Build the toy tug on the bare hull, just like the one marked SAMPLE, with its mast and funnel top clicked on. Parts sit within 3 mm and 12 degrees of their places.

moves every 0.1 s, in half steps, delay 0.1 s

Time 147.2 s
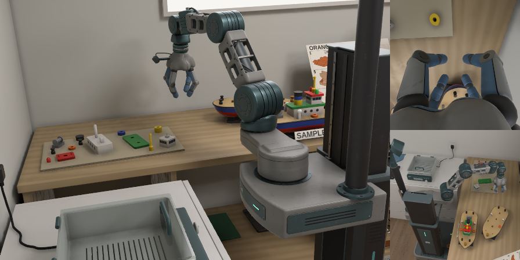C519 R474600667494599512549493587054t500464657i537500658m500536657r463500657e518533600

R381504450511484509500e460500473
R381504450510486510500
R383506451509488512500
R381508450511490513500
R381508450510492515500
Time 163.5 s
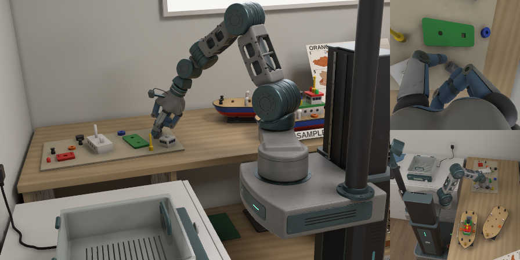C519 R459623634450586513525500597055t500463658i477500597m500537658r514500630e536526588

R505452498
R503464499
R502482501
R500494500
hold
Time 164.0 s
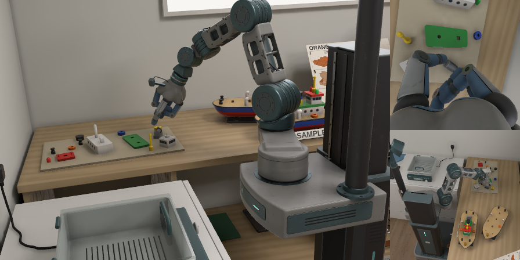C519 R460616634451586513525500597055t500463658i477500597m500537658r514500630e539524585

hold
R499482502498500495500t500505500i538500553m500495500r457500527
R495466504497500485500i553500561r455500528
R492466507491500467500t500506500i552500556m500495500r461500521
R488478509486500451500t500503500m500496500e426522526
R486498513486500442500m500498500e400534536
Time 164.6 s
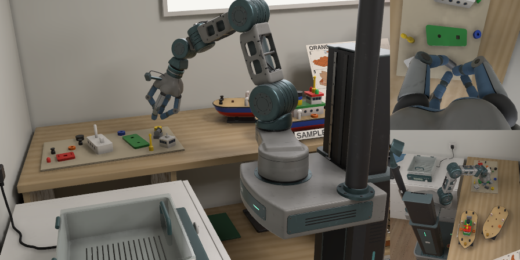C519 R459610635461592510525500597046t500468658i515500651m500533658r475500656e535524585

R489514512487500445500
R490528506490500460500i502500500
R495534502495500479500
R500524500499500490500
R500508500
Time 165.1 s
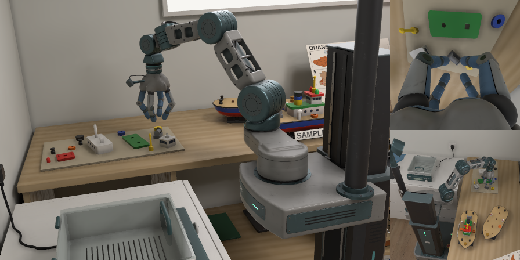C519 R458614637499600500525501597042t500470658i530500657m500531658r470500657e514532593

hold
hold
hold
R500516500502496501500
R500532500502490501500
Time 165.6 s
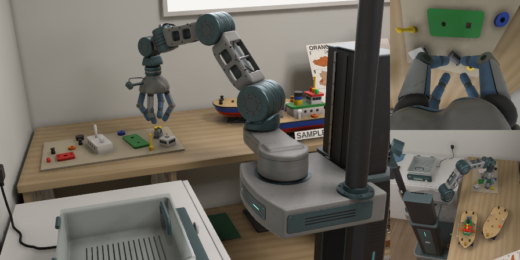C519 R458616637500600500525500597042t500470658i530500657m500531658r470500657e512533593

R502546501500490500500
R500552500500492500500
R500546500
R500532500500498500500
R500518500
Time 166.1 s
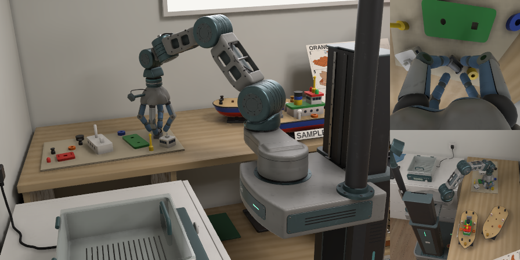C519 R458627637500600500518500598042t500470658i530500657m500531658r470500657e510536595

hold
R501500498
hold
hold
hold
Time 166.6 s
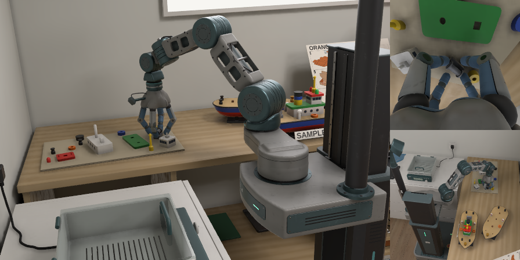C519 R458629637500600500518500598042t500470658i530500657m500531658r470500657e510536595

Rt500505500i495500500m500495500r504500500
hold
Rt500506500m500495500r505500500
Rt500506500i495500500m500495500r505500500
Rt500500499i495500500m500499499r504500500
Rm500500499r505500500
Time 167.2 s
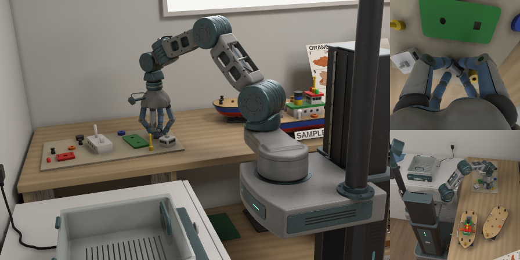C519 R458629637500600500518500598033t500475659i524500657m500527658r475500657e510536595

Ri495500500r505500500
Ri495500500
Ri495500500r505500500
Rt500499500i495500500r505500500
Ri498500500r505500500
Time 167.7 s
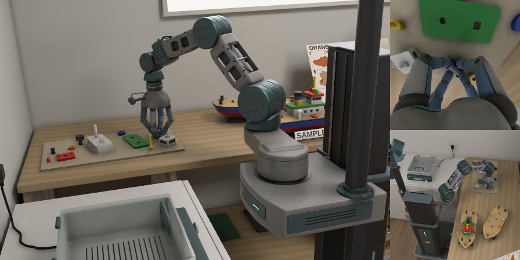C519 R458629637500600500518500598035t500473657i517500658m500527657r482500658e510536595

Ri501500500r505500500
Rr506500499
Rr506500499
Rr506500499
Rt500502500i495500498m500496499r504500498
Rt500506498i488500495m500490497r509500495
Rt500509496i483500492m500485494r514500491
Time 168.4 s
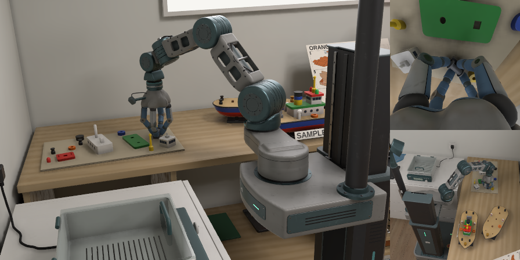C519 R458629637500600500518500598034t500473657i518500658m500526657r487500658e510536595

Rr515500491
hold
Rr514500492
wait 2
R507486504500502500500
R517470511
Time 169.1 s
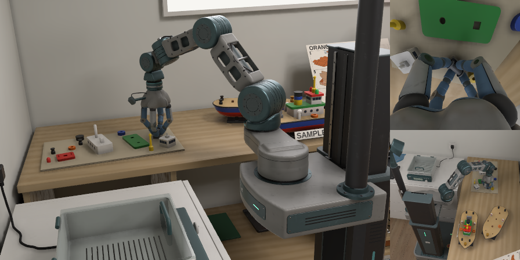C519 R458629637500600500518500598031t500475656i516500657m500525657r488500657e510536595

R542458528500494500500t500504499i490500495m500491496r509500495
R565456543500484500500
R585454556500476500500m500490496r510500495e560490515
R595452564500472500500t500506498i488500494m499489495r512500494e565494520
R602454568498476499500t500507497i486500493m499487494r513500493
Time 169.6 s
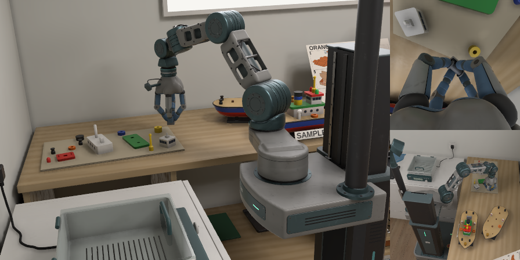C519 R474617648500600501505499600032t500474657i516500657m500525657r488500657e520533596

R602458568498484499500m499486494r514500492
R601462570500496500500t500507497m499486494
R601464570500506500500m499486494
R604470569501512498500m499486494
R605476570501514498500
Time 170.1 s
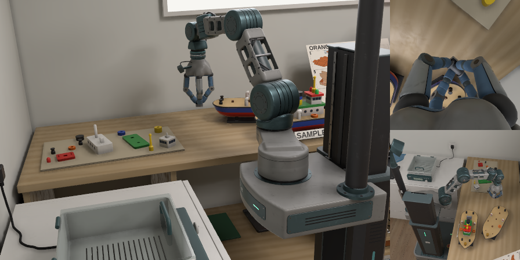C519 R504606668500600500500500600031t500475656i516500657m500525657r488500657e537532604

R605482570500514500500e542524539
R604492569500514500500e542530544
R593506563501514498500e534532542
R575518551501512498500
R548526533500508500500
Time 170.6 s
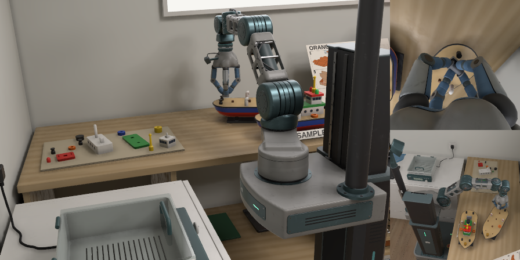C519 R528604684500600500511500599031t500475656i516500657m500525657r488500657e546538613

R526528519
R510518508503502499500t500504498i490500495m499491496r509500495
Rm499491496
Rm499491496
Rm499491496
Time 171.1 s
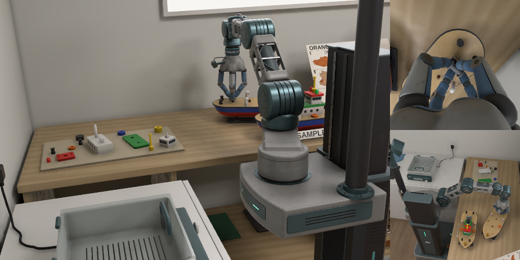C519 R533609687500600500514500599032t500475656i516500657m500525657r488500657e548542617

Rm498491496
Rm498491496
Rm498491496
Rm498490496
Rm498490496
R501502498m498490496
R501502498497500501500m498490496
R501504498m498490496
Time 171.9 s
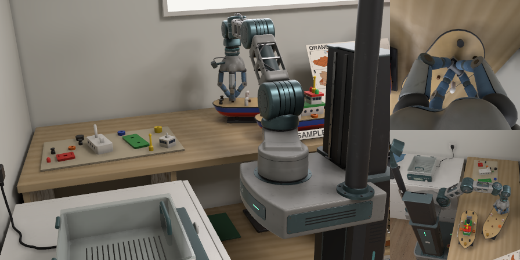C519 R533609687500600500514500599032t500475656i516500657m500525657r488500657e548541616

R500508500m498490496
R500510500m498490496
R501510498t500504499m498490496
R500510500i489500495m498489496r510500495
R500508500i490500495m498490495r509500495
